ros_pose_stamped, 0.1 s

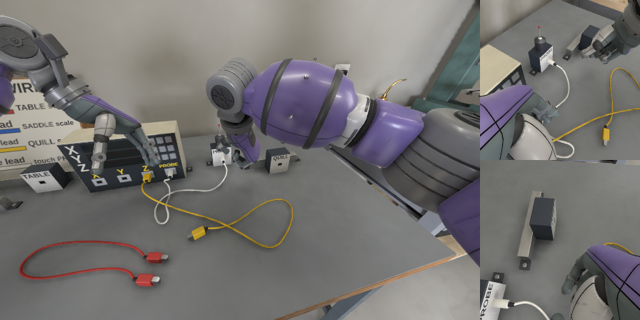R 583 113 113, 27 59 -77, 17 -81 -56, 16, tips 17 25 106, 17 68 108, 6 43 74, -10 40 66. L 439 286 174, -49 -36 -79, -87 25 42, 96, tips 15 12 123, 21 -106 124, 4 -106 125, -13 -107 122. Base. Camera 205 16 380, 80 15 -58, 19 -98 0
right_pose: {position: {x: 0.5833, y: 0.1127, z: 0.1127}, orientation: {x: -0.939, y: -0.038, z: -0.155, w: 0.305}}
right_gripper: {position: 0.0158}
right_thumb: {thumb_x: 0.0169, thumb_y: 0.0250, thumb_z: 0.1064}
right_index: {index_x: 0.0171, index_y: 0.0685, index_z: 0.1076}
right_middle: {middle_x: 0.0065, middle_y: 0.0431, middle_z: 0.0744}
right_ring: {ring_x: -0.0098, ring_y: 0.0399, ring_z: 0.0661}
left_pose: {position: {x: 0.4393, y: 0.2863, z: 0.1740}, orientation: {x: 0.610, y: -0.724, z: -0.020, w: 0.322}}
left_gripper: {position: 0.0960}
left_thumb: {thumb_x: 0.0150, thumb_y: 0.0120, thumb_z: 0.1231}
left_index: {index_x: 0.0211, index_y: -0.1057, index_z: 0.1242}
left_middle: {middle_x: 0.0040, middle_y: -0.1062, middle_z: 0.1253}
left_ring: {ring_x: -0.0125, ring_y: -0.1069, ring_z: 0.1215}
base: {forward: 0.0000, left: 0.0000, turn_left: 0.000}

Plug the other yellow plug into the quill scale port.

right_pose: {position: {x: 0.5832, y: 0.1127, z: 0.1128}, orientation: {x: -0.939, y: -0.039, z: -0.155, w: 0.305}}
right_gripper: {position: 0.0109}
right_thumb: {thumb_x: 0.0179, thumb_y: 0.0270, thumb_z: 0.1104}
right_index: {index_x: 0.0201, index_y: 0.0635, index_z: 0.1096}
right_middle: {middle_x: 0.0055, middle_y: 0.0371, middle_z: 0.0694}
right_ring: {ring_x: -0.0098, ring_y: 0.0369, ring_z: 0.0601}
left_pose: {position: {x: 0.4391, y: 0.2862, z: 0.1741}, orientation: {x: 0.610, y: -0.724, z: -0.020, w: 0.322}}
base: {forward: 0.0000, left: 0.0002, turn_left: 0.000}
